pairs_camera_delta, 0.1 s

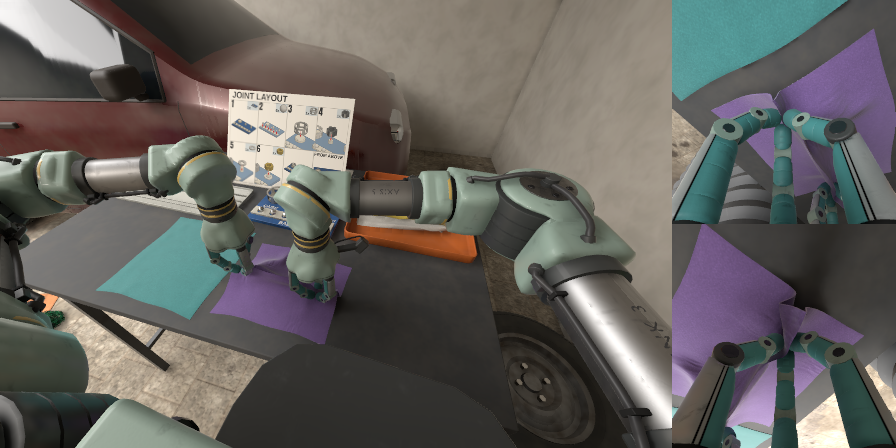R -40 138 511, 0 74 67, -26 65 -72, 4, tips 0 -8 147, 9 6 147, -8 7 147. L -203 90 536, 0 74 67, 26 -65 72, 4, tips 0 8 147, 9 -6 147, -9 -7 147. Base. Head 18 42. Camera 483, 0 -74 -67

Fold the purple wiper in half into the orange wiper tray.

R: position x=+0 y=-14 z=-10 grip=-4 thumb thumb_x=+0 thumb_y=+4 thumb_z=-2 index index_x=+0 index_y=-2 index_z=+0 middle middle_x=+0 middle_y=-2 middle_z=+0 | L: position x=+0 y=-11 z=-10 grip=-4 thumb thumb_x=+0 thumb_y=-4 thumb_z=-2 index index_x=+0 index_y=+2 index_z=+0 middle middle_x=+0 middle_y=+2 middle_z=-1 | base forward=+0 left=+0 turn_left=+0.0
